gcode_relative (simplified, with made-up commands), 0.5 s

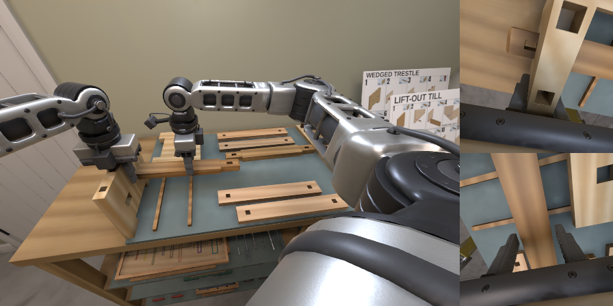R 460 -212 107, 2 4 -100, 84 -54 -1, 56. L 504 -51 123, 1 1 -100, -54 -84 -1, 22. Base. Camera 104 -56 460, 57 -51 -64, -66 -75 0

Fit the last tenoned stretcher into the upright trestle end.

T1 G91 G1 X-22.7 Y-84.4 Z24.0 A-0.3 B0.3 C0.0 S55.7
T2 G91 G1 X-0.2 Y-0.3 Z-0.5 A-0.2 B0.1 C0.0 S10.1
